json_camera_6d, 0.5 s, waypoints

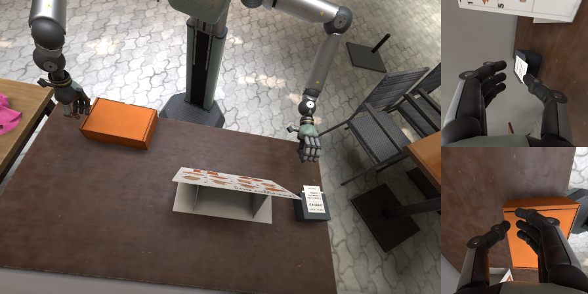R -554 -135 808, -18 55 82, 13 -81 57, 9, tips 0 -16 145, 23 10 147, 0 10 147, -23 10 146. L 368 49 886, -10 97 -21, -18 19 96, 29, tips 0 24 145, 23 -22 146, 0 -22 147, -23 -23 146. Base. Camera 883, 16 -46 -87
{"right": {"position": [-0.554, -0.135, 0.808], "rotation": [-0.974, -0.212, -0.078, 0.130, -0.809, 0.574], "gripper": 0.009, "thumb": [0.000, -0.016, 0.145], "index": [0.023, 0.010, 0.147], "middle": [0.000, 0.010, 0.147], "ring": [-0.023, 0.010, 0.146]}, "left": {"position": [0.368, 0.049, 0.886], "rotation": [-0.978, -0.137, -0.155, -0.180, 0.194, 0.964], "gripper": 0.029, "thumb": [0.000, 0.024, 0.145], "index": [0.023, -0.022, 0.146], "middle": [0.000, -0.022, 0.147], "ring": [-0.023, -0.023, 0.146]}, "base": [0.000, 0.000, 0.000]}

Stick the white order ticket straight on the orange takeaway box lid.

{"right": {"position": [-0.554, -0.134, 0.808], "rotation": [-0.974, -0.211, -0.077, 0.130, -0.809, 0.573], "gripper": 0.002, "thumb": [0.000, -0.010, 0.143], "index": [0.023, 0.008, 0.146], "middle": [0.000, 0.009, 0.147], "ring": [-0.023, 0.009, 0.146]}, "left": {"position": [0.398, 0.050, 0.881], "rotation": [-0.986, -0.098, -0.136, -0.155, 0.220, 0.963], "gripper": 0.029, "thumb": [0.000, 0.024, 0.145], "index": [0.023, -0.022, 0.147], "middle": [0.000, -0.022, 0.147], "ring": [-0.023, -0.023, 0.146]}, "base": [0.000, 0.000, 0.000]}
